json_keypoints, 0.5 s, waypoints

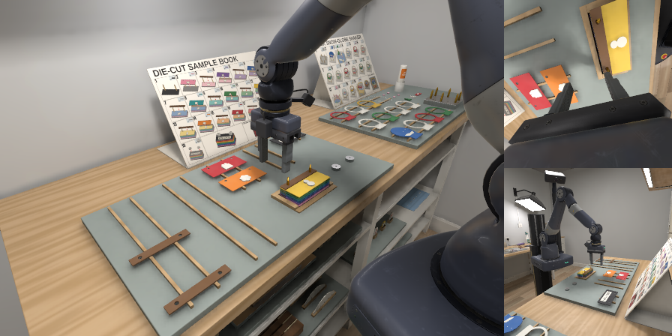R 488 131 93, 0 0 -100, -93 -36 0, 62. Base. Camera -64 402 428, 81 -31 -50, -37 -93 -2
{"arm": {"points": [487.9, 131.6, 213.2, 526.3, 146.2, 93.2, 449.9, 116.8, 93.1]}, "base": [0.0, 0.0, 0.000]}

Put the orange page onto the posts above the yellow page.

{"arm": {"points": [550.9, 187.5, 184.8, 593.3, 203.6, 64.9, 509.0, 171.2, 64.8]}, "base": [-0.1, 0.0, 0.000]}
